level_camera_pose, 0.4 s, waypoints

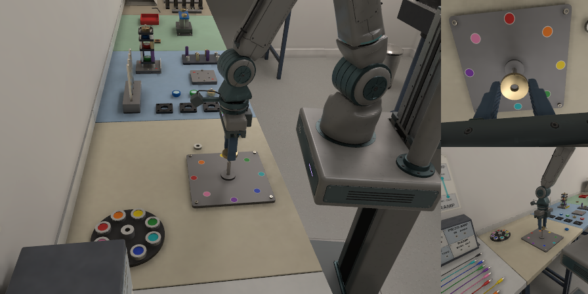R 51 547 754, 0 100 -1, -14 1 99, 38. Base. Camera 1490, 3 58 81, 100 -5 0
R513637438500600499486501599038 B500500500

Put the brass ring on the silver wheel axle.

R513641438500600499486501599000
